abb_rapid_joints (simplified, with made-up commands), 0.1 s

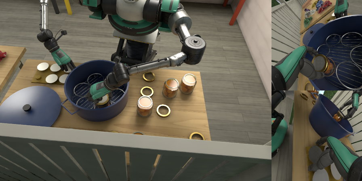R joints 89 103 -89 127 114 -47 -57, 392 -305 21, 0 0 -100, 41 91 0, 87, tips 15 -4 125, 24 98 126, 6 98 125, -10 40 66, -22 39 59. L joints 111 31 -91 86 105 -56 -21, 595 -8 120, -3 0 -100, -31 95 1, 65, tips 16 -5 125, 24 -86 126, 6 -85 125, -10 -43 56, -22 -42 51. Torso joints 102. Base. Camera 1028 268 854, -57 -14 -81, -27 96 2
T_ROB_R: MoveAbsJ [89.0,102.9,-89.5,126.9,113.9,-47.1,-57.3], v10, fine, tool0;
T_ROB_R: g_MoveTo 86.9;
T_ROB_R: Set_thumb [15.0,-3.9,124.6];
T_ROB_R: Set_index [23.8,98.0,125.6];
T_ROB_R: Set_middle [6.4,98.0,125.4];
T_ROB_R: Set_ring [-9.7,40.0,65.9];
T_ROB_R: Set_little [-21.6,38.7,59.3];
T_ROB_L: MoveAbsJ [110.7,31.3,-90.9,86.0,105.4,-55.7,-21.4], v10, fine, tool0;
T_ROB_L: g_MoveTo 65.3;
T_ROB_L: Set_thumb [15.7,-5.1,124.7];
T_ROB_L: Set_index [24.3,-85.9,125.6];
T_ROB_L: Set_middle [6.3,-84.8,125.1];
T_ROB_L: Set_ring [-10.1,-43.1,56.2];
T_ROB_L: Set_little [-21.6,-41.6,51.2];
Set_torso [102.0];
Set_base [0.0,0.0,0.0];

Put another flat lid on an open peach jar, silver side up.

T_ROB_R: MoveAbsJ [88.9,103.0,-89.7,127.0,113.8,-46.7,-57.5], v20, fine, tool0;
T_ROB_R: g_MoveTo 87.2;
T_ROB_R: Set_thumb [14.8,-3.9,124.6];
T_ROB_R: Set_index [23.8,97.6,125.6];
T_ROB_R: Set_middle [6.2,98.1,125.6];
T_ROB_R: Set_ring [-9.8,40.1,65.4];
T_ROB_R: Set_little [-21.4,39.3,59.1];
T_ROB_L: MoveAbsJ [110.1,31.5,-91.0,86.4,104.8,-55.1,-21.3], v30, fine, tool0;
T_ROB_L: g_MoveTo 50.1;
T_ROB_L: Set_thumb [18.7,-49.0,115.7];
T_ROB_L: Set_index [21.3,-63.9,122.6];
T_ROB_L: Set_middle [6.3,-63.8,120.1];
T_ROB_L: Set_ring [-10.3,-43.3,55.8];
T_ROB_L: Set_little [-21.0,-40.8,51.7];
Set_base [-0.1,-0.1,0.0];
